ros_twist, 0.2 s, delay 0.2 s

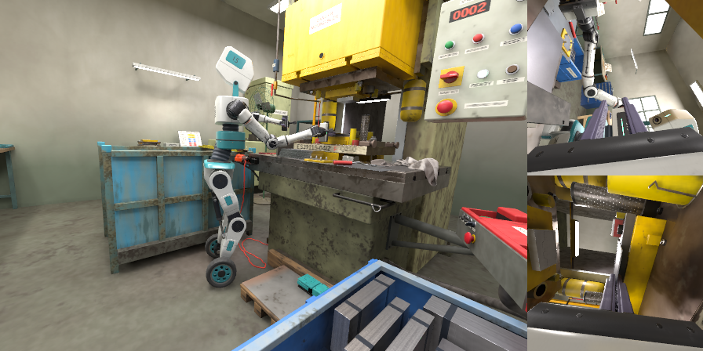R 797 -123 968, 86 51 0, 0 0 -100, 2. L 479 121 1051, -45 -89 0, 0 0 100, 36. Base. Camera -150 -1609 890, 27 95 -16, 96 -26 4

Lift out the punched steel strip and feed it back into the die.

right_twist: {linear: {x: 0.000, y: 0.000, z: 0.000}, angular: {x: 0.00, y: 0.00, z: 0.00}}
right_gripper: {position: 0.000}
left_twist: {linear: {x: 0.000, y: 0.000, z: 0.000}, angular: {x: 0.00, y: 0.00, z: 0.00}}
left_gripper: {position: 0.036}
cmd_vel: {linear: {x: 0.000, y: 0.000}, angular: {z: 0.00}}
